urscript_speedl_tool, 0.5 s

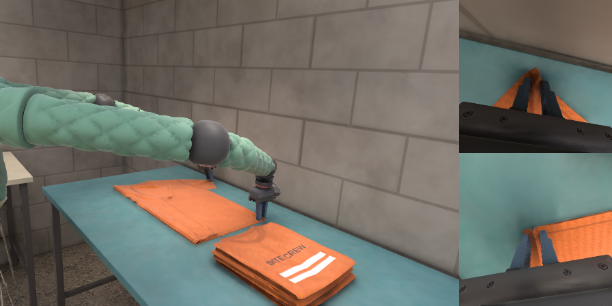R 156 529 1220, 0 100 0, -75 0 -66, 17. L -74 526 1682, 26 94 23, 66 0 -75, 19. Base. Camera 1343, 1 22 98, 100 -6 0

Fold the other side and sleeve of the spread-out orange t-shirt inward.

speedl(in_tool([0.000, 0.010, 0.000, -0.01, 0.01, 0.00]), a=5) # right
rq_move(234) # right
speedl(in_tool([0.000, -0.002, 0.000, 0.00, 0.00, 0.00]), a=5) # left
rq_move(233) # left
set_base([0.000, 0.000, 0.000])
